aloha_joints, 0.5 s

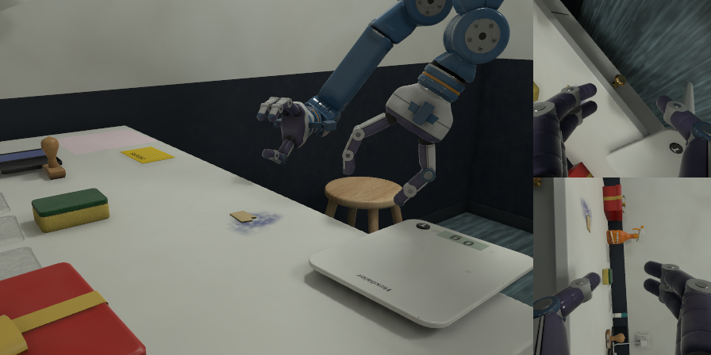R joints 84 -8 46 113 -74 -148, 694 77 81, 34 94 2, -1 -2 100, 51, tips 0 -35 145, 12 33 146, -12 33 146. L joints 132 -2 130 3 30 -6, 513 228 53, 52 3 -85, -85 9 -51, 71, tips 0 50 146, 12 -38 146, -12 -38 147. Torso joints 683. Camera 555 913 269, 16 -94 -30, -99 -17 -1
[2.299, -0.039, 2.265, 0.054, 0.530, -0.099, 0.56, 0.000, 0.050, 0.146, 0.012, -0.038, 0.146, -0.012, -0.038, 0.147, 1.464, -0.145, 0.810, 1.980, -1.292, -2.575, 0.41, 0.000, -0.035, 0.145, 0.012, 0.033, 0.146, -0.012, 0.033, 0.146, 0.683]

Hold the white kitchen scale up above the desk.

[2.100, -0.112, 2.448, 0.237, 1.122, 0.034, 0.39, 0.000, 0.037, 0.145, 0.012, -0.029, 0.146, -0.012, -0.029, 0.146, 1.465, -0.145, 0.812, 1.980, -1.293, -2.575, 0.41, 0.000, -0.035, 0.145, 0.012, 0.034, 0.147, -0.012, 0.034, 0.147, 0.683]
